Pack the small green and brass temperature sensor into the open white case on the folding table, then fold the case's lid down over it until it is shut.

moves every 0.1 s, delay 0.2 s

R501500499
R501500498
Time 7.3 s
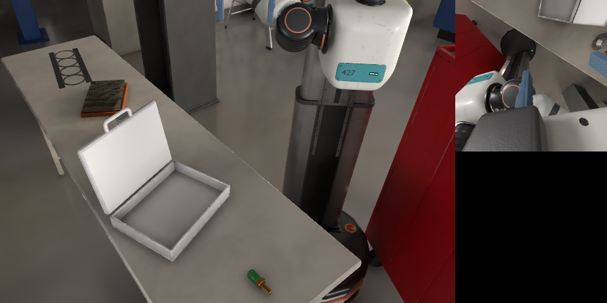C541 R523574448500600500400500509096e498550501

R499500496499502500500
R494501491497504500500
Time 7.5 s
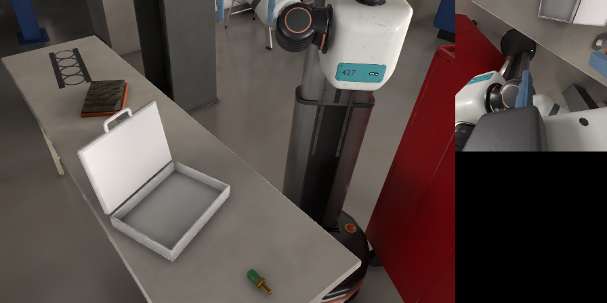C541 R523574447500600500400500509096e498550500

R489502485495506500500
R485503480494509499500
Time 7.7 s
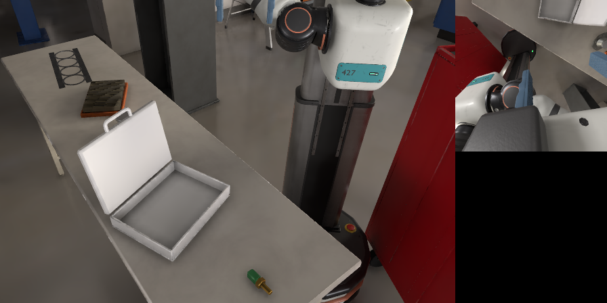C541 R521575446500600498401501512096e496551499

R482504474492512498500
R478505468490516497500
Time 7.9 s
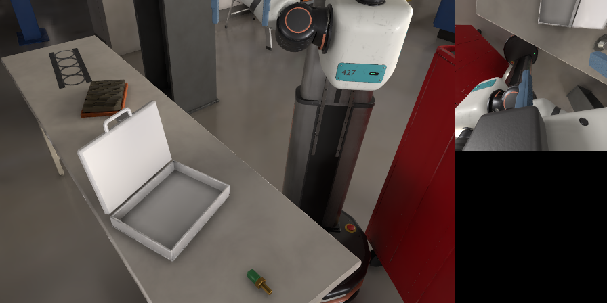C541 R518575442501600494402502518096e493553497

R475508463489519496500
R473511458489522494500
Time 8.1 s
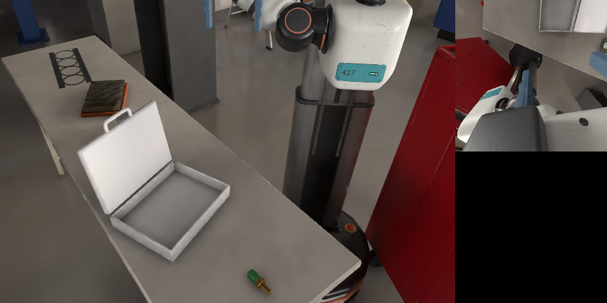C541 R513576435503599486405507529096e489558493

R471514453489524492500
R470519450490527491500
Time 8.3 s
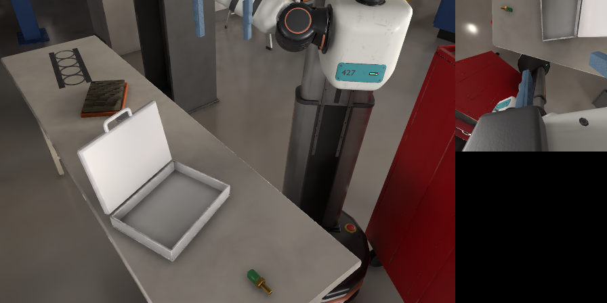C541 R507579426505597477411515543096e484564487

R471524447492530489500
R473530444493532486500e490542465
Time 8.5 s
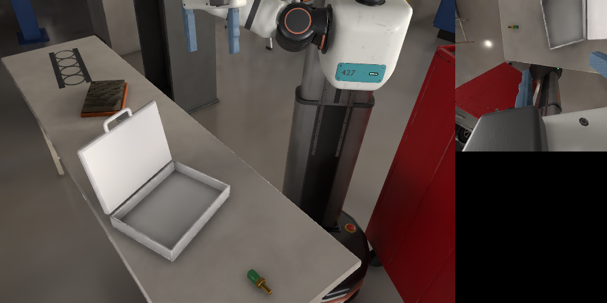C541 R500583415507595469423525558096e480572480

R475537444495533485500e495549461
R479544444498534484500e501550461
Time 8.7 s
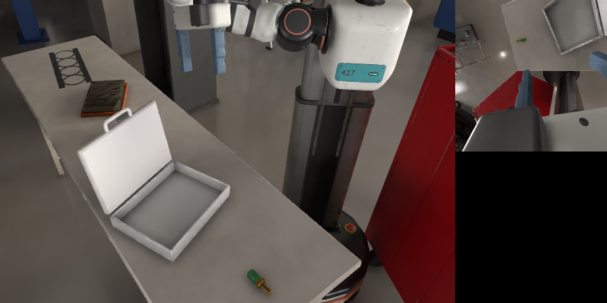C541 R494590403510592463442536573096e478581473

R485552446500535484500e507547462
R493558449503535484500e513547464
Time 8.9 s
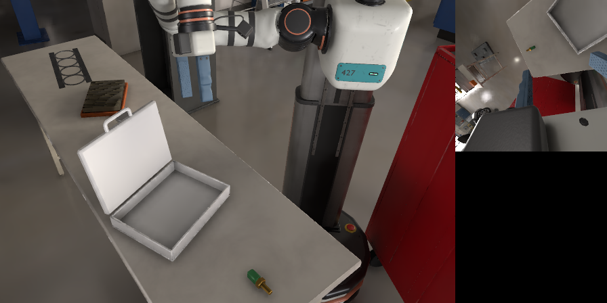C541 R489600391512590459467542584096e478592464

R500562455505533485500
R508565460507531486500
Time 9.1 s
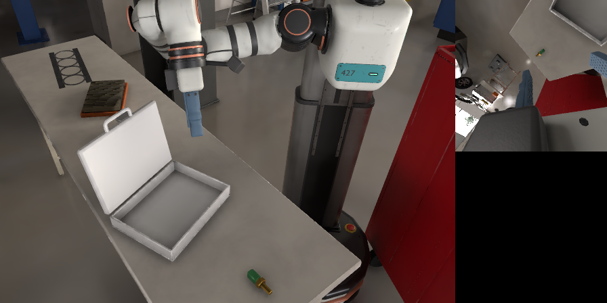C541 R487613380512590458496543590096e481602456

R515567467509529488500
R522566472510527489500
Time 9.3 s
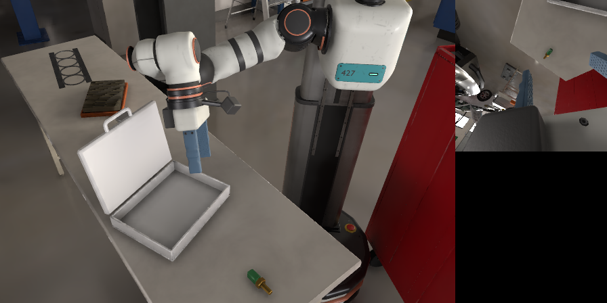C541 R489627371513591460522536591096e486611449

R527562478510524491500
R531557485510521493500
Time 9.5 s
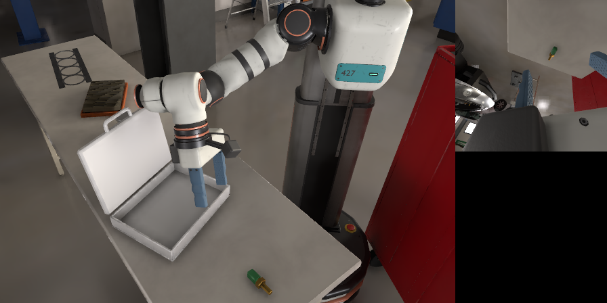C541 R494642364513593465543526586096e493619443

R533551490510518495500
R532543493509515496500
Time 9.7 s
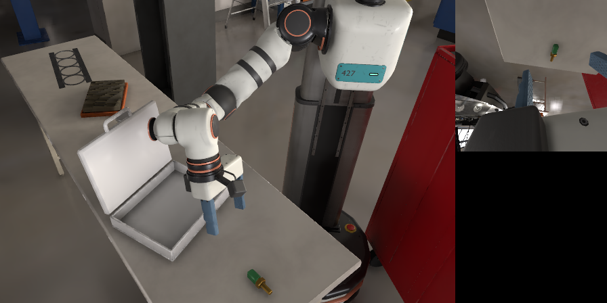C541 R500655361513595470558517580096e500625439

R529536496508512497500
R525528499506509498500
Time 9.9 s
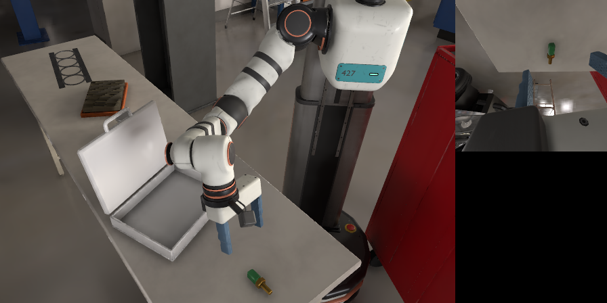C541 R507665359513596476567510573096e506629436

R520520500504506498500
R514513501503504499500
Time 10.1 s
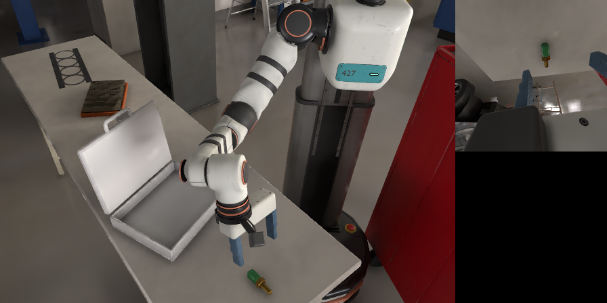C541 R513672358512597480573505568096e511632435

R508506501
hold
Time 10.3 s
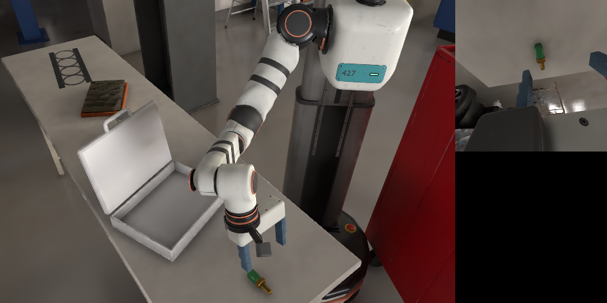C541 R516675359513597482575503566096e513633434

hold
hold
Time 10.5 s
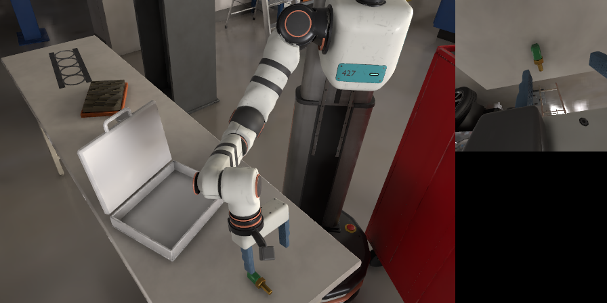C541 R516675359513598482575502566096e514633434

hold
R501498501
hold
R502499501
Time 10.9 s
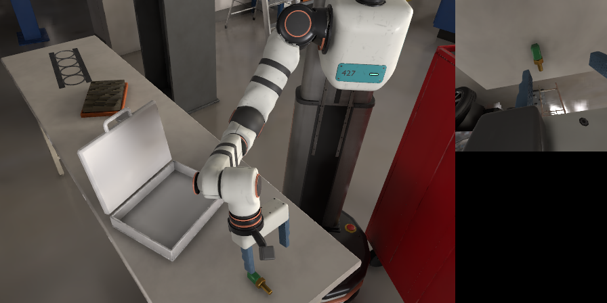C541 R516675359513598482575502566096e514633434

hold
R501499501
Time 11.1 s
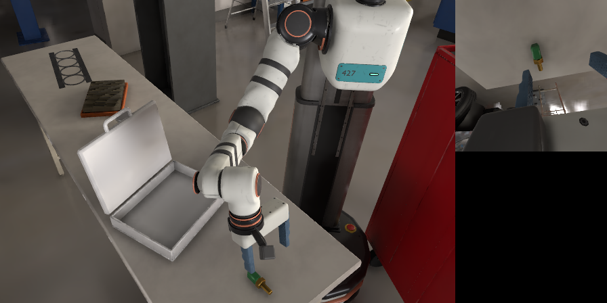C541 R516675359513598482575502566096e514633434

hold
R501504499501500500466
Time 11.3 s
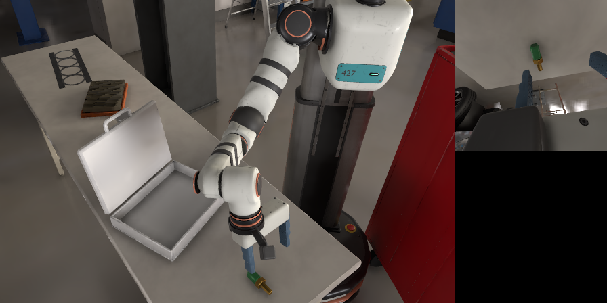C541 R516675359513598482575502566096e514633434

R502514497502500500500
R504523496502500500460
R504527495502500501477
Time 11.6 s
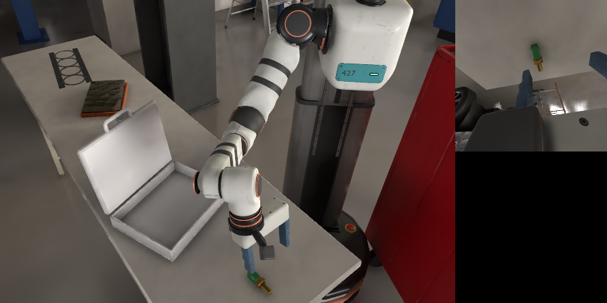C541 R516677358513598483575502566085e515633433

R504525496
R503519498
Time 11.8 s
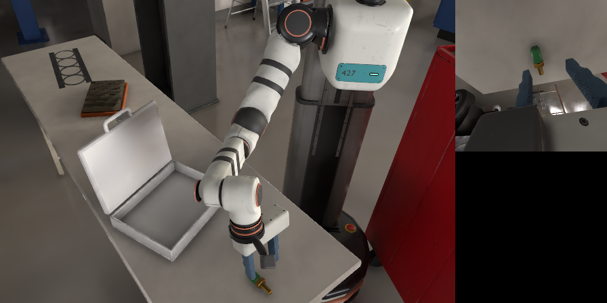C541 R517683357513598485575500566050e517633431

R502512499
hold
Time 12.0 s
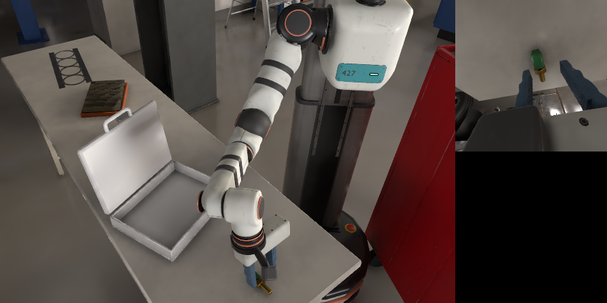C541 R518688356512598486575500566050e518633431

R501500501
R501499501500500500460
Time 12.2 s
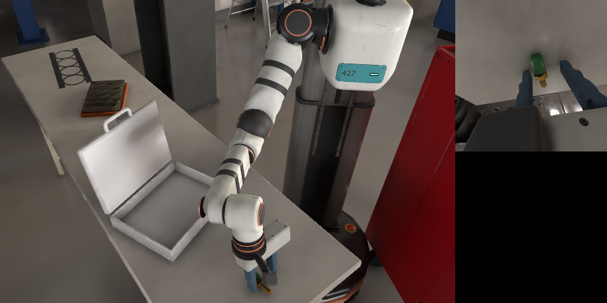C541 R518690356512598486575500566050e519633430

R501499501500500500460
R501499500500500500460
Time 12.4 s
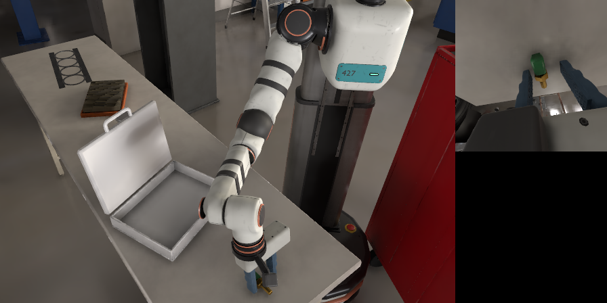C541 R518690356512598485575500566050e519633430

R501499500500500500460
R501499501500500500478
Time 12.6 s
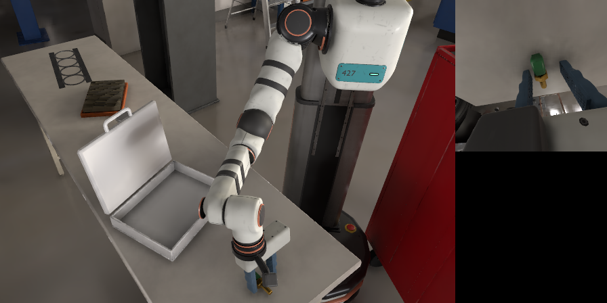C541 R518690356512598486575500566032e519633430

hold
R500498501
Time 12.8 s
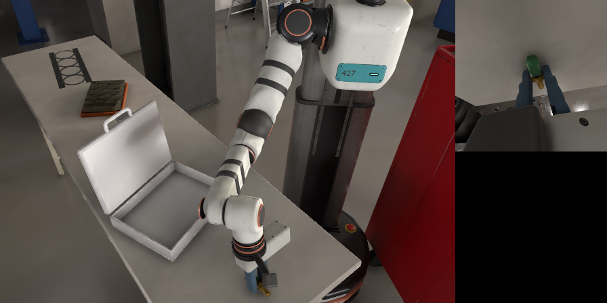C541 R518690356512598486575500566020e519633430

R500492501
R499483502
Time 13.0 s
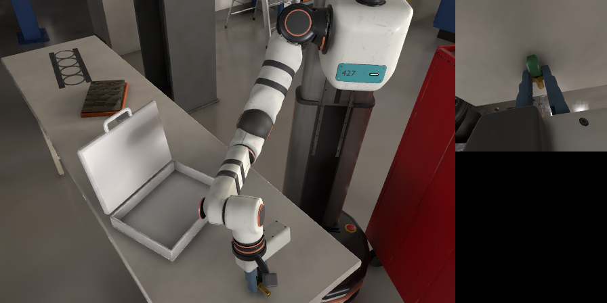C541 R518690356512598486575500566020e518633430

R496474506
R492469509
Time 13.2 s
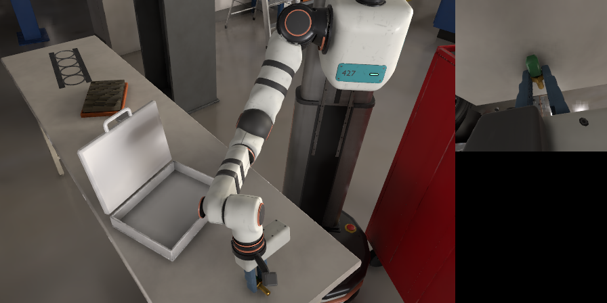C541 R518688356512598486575500566020e518633431

R491474510
R493482509
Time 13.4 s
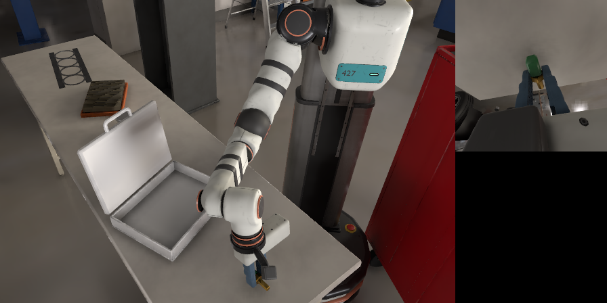C541 R517682357512598485575500566020e515632432

R496491505
hold
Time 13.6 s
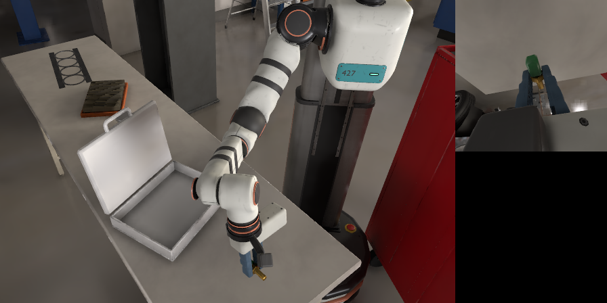C541 R514677359512598485575500566020e513632433

hold
R501499501
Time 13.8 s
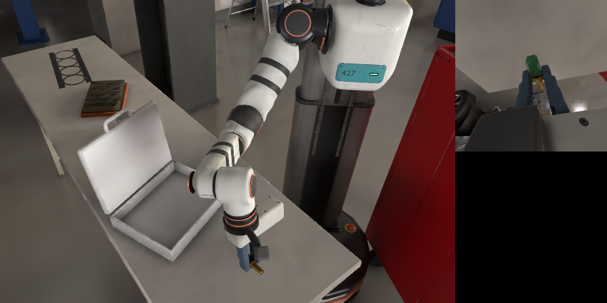C541 R513675360512598486575500566020e513632433

R500499502
R492499507500499500500
